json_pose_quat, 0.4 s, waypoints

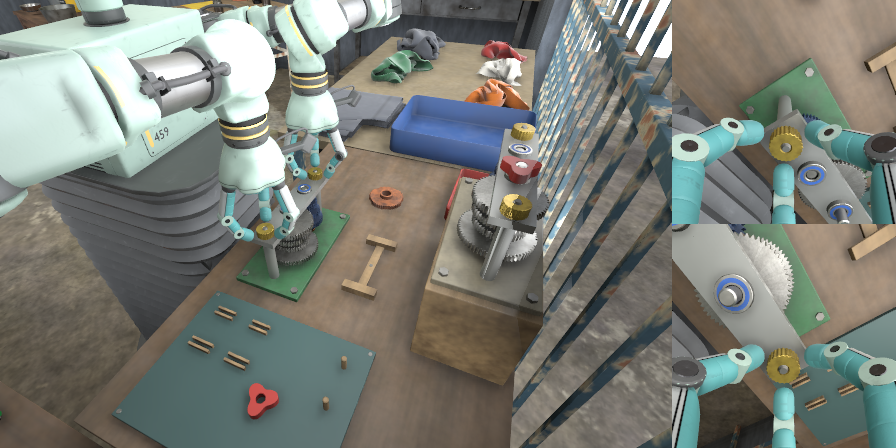R 357 -128 130, 0 0 -100, 45 -89 0, 38, tips 0 -27 146, 23 14 147, -24 13 147. L 362 52 130, 0 0 -100, 100 -9 0, 38, tips 0 27 146, 23 -14 146, -23 -14 146. Base. Camera 620 -465 494, -29 69 -66, 93 37 -2
{"right": {"position": [0.357, -0.128, 0.130], "rotation": [0.002, 0.973, 0.229, 0.000], "gripper": 0.038, "thumb": [0.000, -0.027, 0.146], "index": [0.023, 0.014, 0.147], "middle": [-0.024, 0.013, 0.147]}, "left": {"position": [0.362, 0.052, 0.130], "rotation": [0.002, 0.738, 0.675, -0.001], "gripper": 0.038, "thumb": [0.000, 0.027, 0.146], "index": [0.023, -0.014, 0.146], "middle": [-0.023, -0.014, 0.146]}, "base": [0.000, 0.000, 0.000]}

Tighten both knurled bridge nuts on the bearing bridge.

{"right": {"rotation": [0.001, 0.725, 0.689, 0.001], "index": [0.023, 0.013, 0.147]}, "left": {"position": [0.362, 0.052, 0.129], "rotation": [0.002, 0.296, 0.955, -0.001], "middle": [-0.023, -0.013, 0.146]}}
